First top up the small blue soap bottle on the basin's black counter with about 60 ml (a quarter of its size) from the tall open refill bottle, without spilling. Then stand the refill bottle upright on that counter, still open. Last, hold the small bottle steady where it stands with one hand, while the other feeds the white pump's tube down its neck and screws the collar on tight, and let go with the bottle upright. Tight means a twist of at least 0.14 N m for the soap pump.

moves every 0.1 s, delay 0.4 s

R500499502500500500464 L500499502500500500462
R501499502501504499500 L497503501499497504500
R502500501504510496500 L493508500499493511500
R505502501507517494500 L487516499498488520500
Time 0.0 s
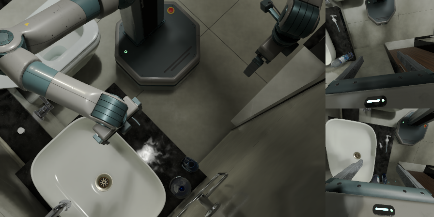C579 R465760285500600500572500570128e393706329 L574738334500600500571500570128e600685415

R507503500510524491500 L484521497498483527500
R509504500511528490500 L480524496497480532500
R509504500512531489500 L480525495497478535500
R509504500513532488500 L478524494497477536500e551548518
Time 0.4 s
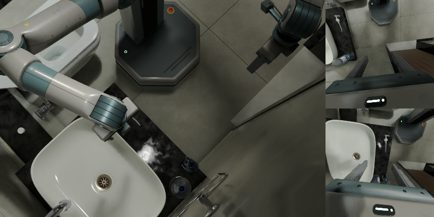C579 R466760285502600502575497566092e393706329 L572740334494600499568505573090e601686415

R509503499513532488500 L478523494497477537500e550552520
R509503498513532488500 L479523493497477537500e548555523
R510503498513532488500 L480522493496477537500
R510503497513533489500e487523504 L482522492496477537500
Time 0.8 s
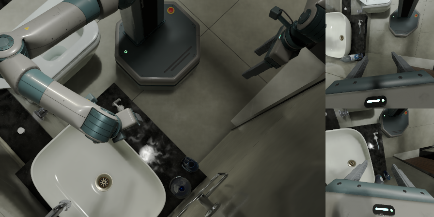C579 R468762284515598512590481538092e392710328 L567748332462592491546527585090e615696418

R510503497513533488500e486518508 L483521492496477537500
R509503497513532488500e486507513 L484521492497477537500
R509503496513532488500 L486520492497477537500
R509503495513532488500 L487522492497477537500
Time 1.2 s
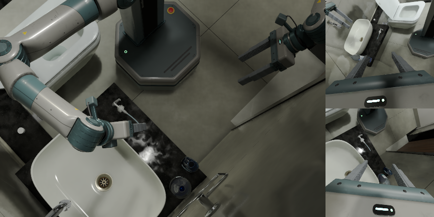C579 R471763283534593517594466501092e388719328 L560756329434570475510542590090e630712426

R509503494513533488500 L488525490496477537500
R510505492513532489500 L489531488496478535500
R510507490512531489500 L490538484496479534500e491608510
R512510487512530489500 L491547481497481531500e477616506
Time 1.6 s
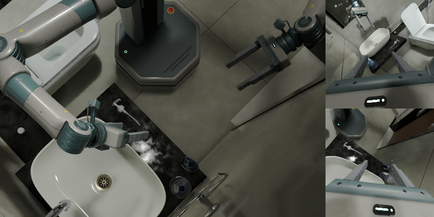C579 R474764282549586516584458467092e383722332 L555762326421544457475542587090e641734434

R514513484512530489500 L491558476498483526500e461623503
R516517480512531488500 L492567472498486521500e447623502
R519521477513532488500 L493573470498490515500e438611500
R521525473513533488500 L494575469499493511500e434594498
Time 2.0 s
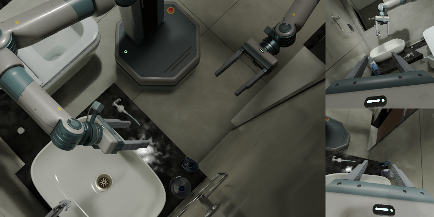C579 R478766279563577508561456434092e379719338 L551771322424511436441528575090e644763439

R523530470513533488500 L494576468499494508500
R526533467512533488500 L494576468500495506500
R527537464512533488500 L494577468500496506500
R527537464512531489500 L494573470500496505500
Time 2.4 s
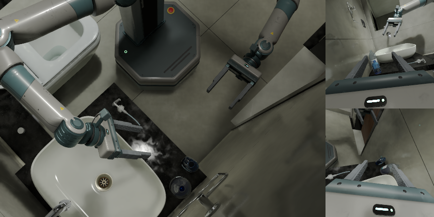C579 R483772272574567492525462411092e377718341 L549794312435490424424512564090e631800440

R524533468510527490500 L494564474500496504500
R520528473508523491500 L495555478500497504500
R518524477507520492500 L495548481500497503500
R517523479507519493500 L496546481500497503500
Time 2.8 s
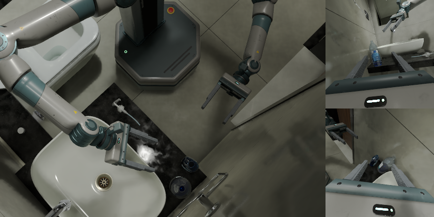C579 R492783260576560474487475404092e381718336 L547818301440485422420506560090e609824438

R517523479507519493500 L496545481500497503500e459496468
R516523479507518494500 L497543481500497503500e462488462
R515522481506516494500 L497540483500498503500e464481457
R511516486504512495500 L497529488e470481464
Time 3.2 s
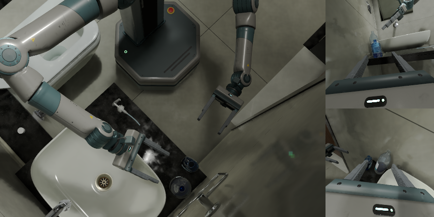C579 R498793251573556461460488409092e390716327 L546837293443482420418503558090e590832432

R506509493 Le481487476
hold
R501499501500501500500 L500500501
R501498502
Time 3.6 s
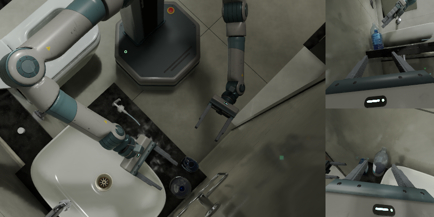C579 R503801244568555452443498418092e402711319 L545851287445479419417501556090e577830421

hold
hold
hold
hold
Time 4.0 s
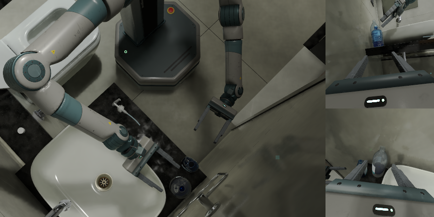C579 R504802242567554449440500420092e406711316 L544854286446479419417500556090e573828416

R500497503 L499497503
R500497504 L499497504
hold
R499497503 L500497503
R499498502
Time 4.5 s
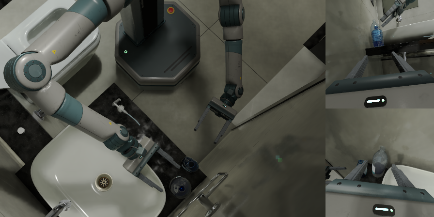C579 R504802242567555449440500420092e406711316 L544854285446479419417500555090e573827415

hold
hold
R508505496
R515511490
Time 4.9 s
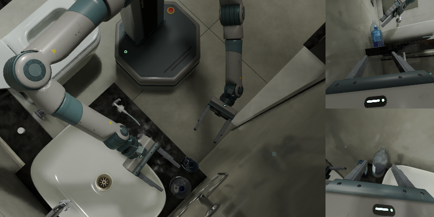C579 R504802243567555449439500420092e406710316 L544853286446479419417500555090e573828416

R522517484
R525520481
R525520481
R524519483
R521516486
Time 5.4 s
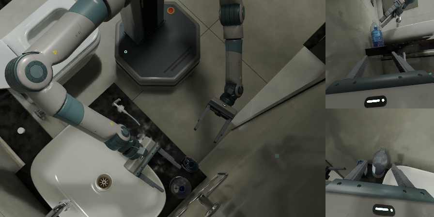C579 R506803242567555449440500420092e408712314 L544853286446479419417500555090e573828417

R517512489
R511507493
hold
hold
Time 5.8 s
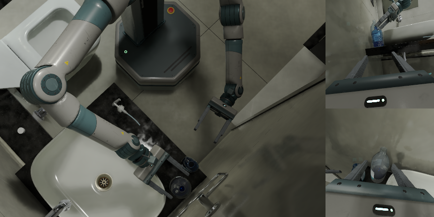C579 R514810235567555449439500420092e416718308 L544853286446479419417500555090e573828417

hold
R500498502
hold
R500498502500501500460
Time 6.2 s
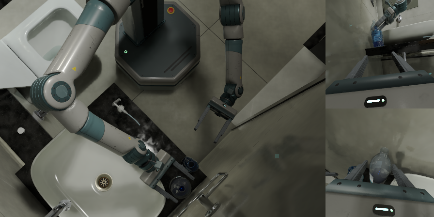C579 R518814232567555449440500420092e421722304 L544853286446479419417500555090e573828417

R500499502500501500460
R500499502500500500460
R500499502500500500490
R500499502500500500490
R500499502500500500490
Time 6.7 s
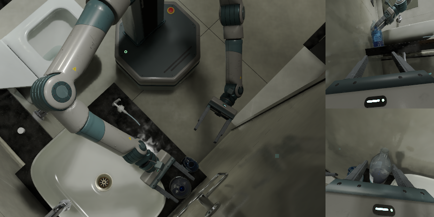C579 R519814231567554449439500420076e421722304 L544853286446479419417500555090e573828417

R500494502
R499486503
R498474504501500499500
R498459504502501497500
R498448505504502495500
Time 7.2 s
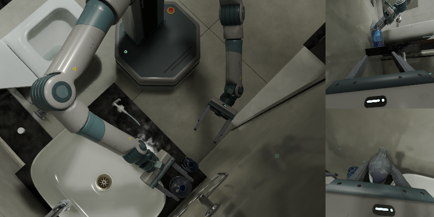C579 R518814232567554449439500421077e421722304 L544853286446479419417500555090e573828417

R498441503506502493500
R499438503508503490500 L500498502500499500500
R500437504510503488500
R504443508512504486500
